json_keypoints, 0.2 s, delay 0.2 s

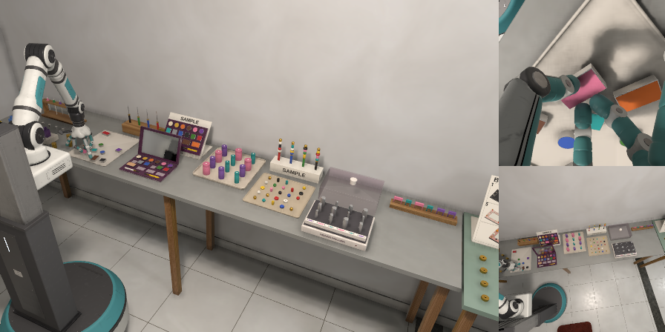R 507 185 36, 0 0 -100, 98 -20 0, 17, tips 0 -17 146, 102 -33 138, 9 14 146, -9 14 146, -100 -33 139. Base. Camera -910 -1374 1219, 78 32 -55, 40 -92 4
{"arm": {"points": [507.7, 184.8, 156.3, 489.0, 188.9, 36.4, 525.6, 181.3, 36.2], "thumb": [0.0, -16.9, 146.1], "index": [101.6, -33.0, 138.0], "middle": [8.7, 14.1, 146.3], "ring": [-8.7, 14.1, 146.3], "little": [-100.4, -32.5, 139.5]}, "base": [0.0, 0.0, 0.000]}

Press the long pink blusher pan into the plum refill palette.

{"arm": {"points": [511.5, 111.7, 177.5, 500.2, 113.7, 57.5, 522.3, 110.1, 57.5], "thumb": [0.0, -8.7, 142.1], "index": [91.4, -30.0, 144.1], "middle": [5.5, 7.8, 143.1], "ring": [-5.3, 7.6, 142.9], "little": [-95.2, -30.5, 142.5]}}
